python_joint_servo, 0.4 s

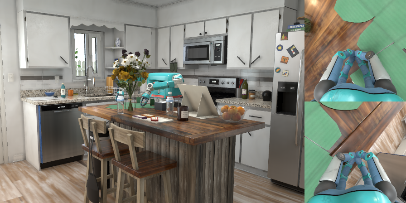R joints 77 52 -81 102 -127 66 -15, 569 -193 965, 55 1 -84, 2 -100 0, 0, tips 0 -7 123, 8 0 123, 0 6 121, -9 0 122. L joints 69 60 -73 106 -126 65 -21, 562 255 964, 54 -2 -84, 0 -100 2, 1, tips 0 7 123, 8 0 123, 0 -7 122, -8 0 122. Torso joints 486. Base. Camera 2312 2411 1340, -65 -75 -12, -75 66 0
right.servo_j([1.345, 0.902, -1.406, 1.783, -2.212, 1.159, -0.255])
right.gripper.move(0.000)
right.move_thumb(0.000, -0.007, 0.123)
right.move_index(0.008, 0.000, 0.123)
right.move_middle(0.000, 0.006, 0.121)
right.move_ring(-0.009, 0.000, 0.122)
left.servo_j([1.200, 1.055, -1.272, 1.842, -2.208, 1.134, -0.367])
left.gripper.move(0.001)
left.move_thumb(0.000, 0.007, 0.123)
left.move_index(0.008, 0.000, 0.123)
left.move_middle(0.000, -0.007, 0.122)
left.move_ring(-0.008, 0.000, 0.122)
torso.move(0.486)
base.move(0.000, 0.000, 0.000)

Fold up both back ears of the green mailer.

right.servo_j([1.322, 0.908, -1.440, 1.773, -2.243, 1.114, -0.244])
right.move_thumb(0.000, -0.005, 0.121)
right.move_index(0.003, 0.000, 0.121)
right.move_middle(0.000, 0.004, 0.120)
right.move_ring(-0.005, 0.000, 0.121)
left.servo_j([1.182, 1.035, -1.303, 1.827, -2.249, 1.105, -0.340])
left.gripper.move(0.000)
left.move_thumb(0.000, 0.004, 0.121)
left.move_index(0.003, 0.000, 0.121)
left.move_middle(0.000, -0.003, 0.121)
left.move_ring(-0.006, 0.000, 0.121)
torso.move(0.487)
